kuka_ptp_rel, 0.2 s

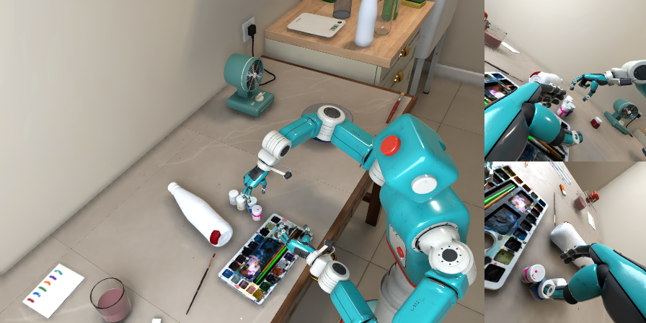R joints 119 67 -96 101 89 -63 16, 419 -215 97, 0 0 -100, 94 34 0, 40, tips 10 6 82, 15 56 83, 4 56 83, -6 27 43, -14 26 39. L joints 76 37 -89 118 129 20 26, 344 -85 99, -18 -98 8, -98 17 -7, 52, tips 0 -2 81, 12 -65 82, 2 -63 82, -9 -63 80, -18 -63 71. Torso joints 180. Camera 547 554 966, -9 -72 -69, -98 19 -7

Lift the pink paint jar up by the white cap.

R: PTP_REL {A1 -0.70, A2 0.31, A3 -0.25, A4 0.59, A5 -0.64, A6 0.81, A7 0.37}
R: GRIP(39.7)
L: GRIP(51.8)
